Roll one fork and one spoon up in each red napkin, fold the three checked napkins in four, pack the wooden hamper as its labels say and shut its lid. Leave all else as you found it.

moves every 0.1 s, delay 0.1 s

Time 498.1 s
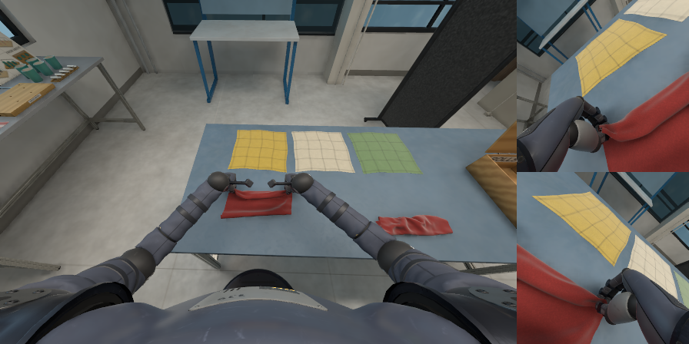C555 R538673347500599490502510599000t515542623i521556626m504555625r488550622l472552609e592619267 L475673349500599490497490401000t516457623i522444625m505445625r488449622l472447610e425624265 E500554

R500499496502500500500t499492501i500503500m500504500r500509500l499508500 L500500495i500496500m500495501r500492500
R500500496502500500500t499483501i500513500m500512500r500514500l500511500 L500500495502500500500t499518502i500487501m499488501r500488500l500491500
R500499496502500500500t500492501i500505500m500505500r500505500l501505500 L500500495t500507501i500496500m500497500r500494500
R500500495t500489500i500510500m500510500r500511500l501510500 L500499495502500500500t500511501i500491500m500491500r500490500l500489500
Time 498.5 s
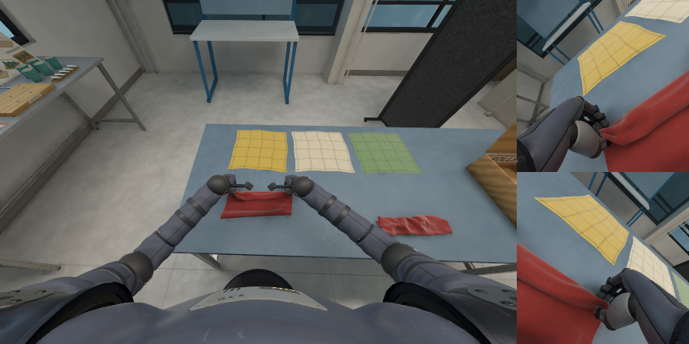C555 R538673345500600494502506600020t515530624i521564625m504564625r488564622l472565609e594619265 L475673347500600493497493400021t515471624i521435626m504435626r488437622l472435610e424625263 E500554

R500500495502500500500t500497500i500503500m500503500r500504500l500505500 L499499495502500500500t500502500i500498500m500498500r500496500l500495500
R500499495t500490500i500510500m500510500r500511500l500512500 L499500495502500500500t500509500i500490500m500490500r500489500l500490499
R500498496502500500500t500497500i500503500m500503500r500503500l500504500 L500499496502500500500t500502500i500498500m500498500r500498500l500498499
R501495497t500492500i500508500m500508500r500507500l500508500 L500495497t500509500i500492500m500492500r500492500l500492500
